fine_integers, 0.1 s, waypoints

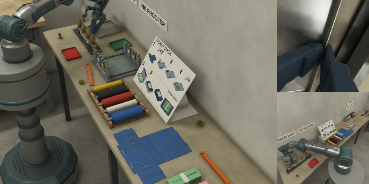R 607 339 11, -37 -3 -93, -92 -8 37, 3. Base. Camera -192 -1928 1324, 36 70 -61, 89 -46 -1
60748,33942,1112,20884,-19185,-3700,301,0,0,0

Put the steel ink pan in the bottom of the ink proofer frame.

60571,34035,1112,21261,-19538,-3138,0,-6,-14,6
